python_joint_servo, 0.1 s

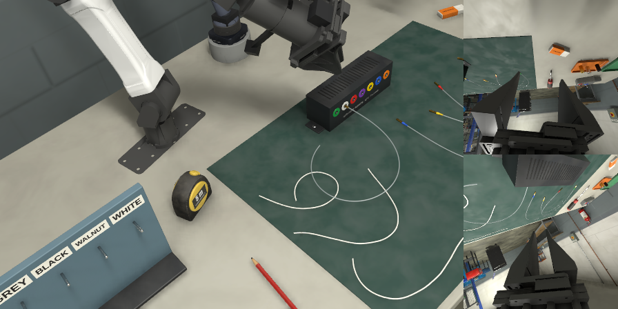R joints 22 -19 124 26 76 15, 352 -124 160, 59 50 -63, -37 86 34, 20. L joints 5 -24 129 42 91 -19, 322 297 111, 54 -2 -84, 34 92 20, 75. Camera 672 -683 641, -51 47 -72, 77 62 -15
right.servo_j([0.389, -0.337, 2.171, 0.446, 1.326, 0.256])
right.gripper.move(0.020)
left.servo_j([0.081, -0.422, 2.252, 0.740, 1.593, -0.338])
left.gripper.move(0.075)

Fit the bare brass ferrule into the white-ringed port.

right.servo_j([0.389, -0.343, 2.178, 0.428, 1.325, 0.252])
